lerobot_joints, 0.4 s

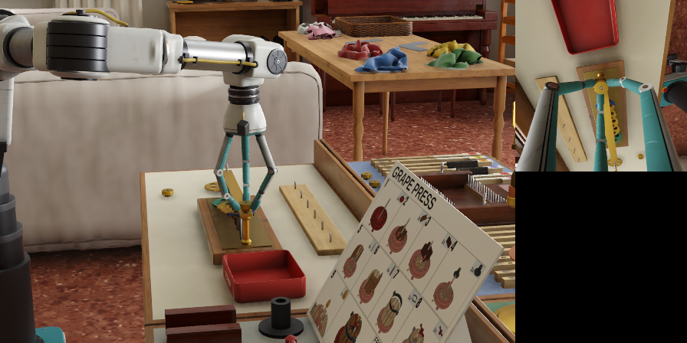R joints 120 74 -120 98 -85 82 69, 501 -404 116, 0 0 -100, -69 73 1, 22, tips 0 -18 199, 15 9 200, -15 7 199. Torso joints 257. Camera 84 -1965 616, 26 93 -26, 96 -28 -2
{"j1.pos": 119.8, "j2.pos": 74.0, "j3.pos": -119.7, "j4.pos": 98.1, "j5.pos": -85.1, "j6.pos": 81.6, "j7.pos": 68.7, "grip.pos": 13, "thumb_x.pos": 0.0, "thumb_y.pos": -17.8, "thumb_z.pos": 199.1, "index_x.pos": 15.0, "index_y.pos": 9.2, "index_z.pos": 199.6, "middle_x.pos": -15.1, "middle_y.pos": 7.4, "middle_z.pos": 199.2, "t1.pos": 256.5}

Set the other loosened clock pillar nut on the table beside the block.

{"j1.pos": 119.8, "j2.pos": 74.4, "j3.pos": -119.4, "j4.pos": 98.4, "j5.pos": -85.1, "j6.pos": 81.5, "j7.pos": 7.6, "grip.pos": 4, "thumb_x.pos": 0.0, "thumb_y.pos": -10.8, "thumb_z.pos": 197.0, "index_x.pos": 6.1, "index_y.pos": 1.0, "index_z.pos": 196.4, "middle_x.pos": -4.0, "middle_y.pos": 5.7, "middle_z.pos": 196.2, "t1.pos": 256.1}
